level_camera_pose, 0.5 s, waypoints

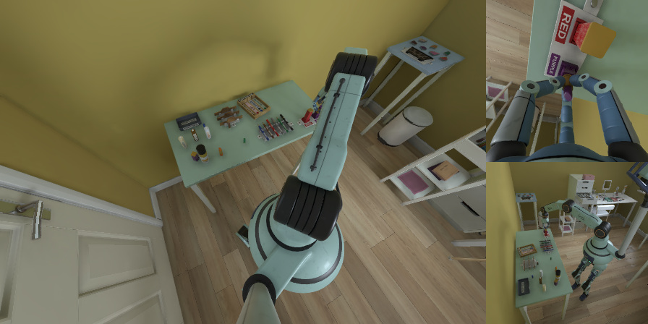R 439 679 704, -1 100 3, -28 -3 96, 9, tips 0 -11 146, 12 6 146, -11 6 146. Base. Camera 744, 0 88 47, 100 0 0
R610670426499600503472497596009t500500500i500500500m500500500 B500500500

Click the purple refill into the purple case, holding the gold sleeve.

R610672426499600503472497596000t500511494i486492491m515492491
